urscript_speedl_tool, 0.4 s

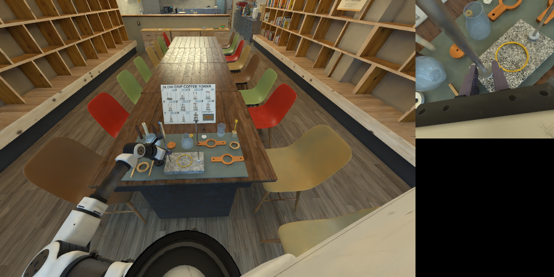R -223 611 523, 35 72 60, 86 0 -51, 27. Base. Head -22 44. Camera 1466, 0 70 71, 100 0 0

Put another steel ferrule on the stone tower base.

speedl(in_tool([-0.097, 0.002, 0.101, 0.00, 0.00, 0.00]), a=5)
rq_move(255)
set_base([0.000, 0.000, 0.000])
set_head([0.00, 0.00])
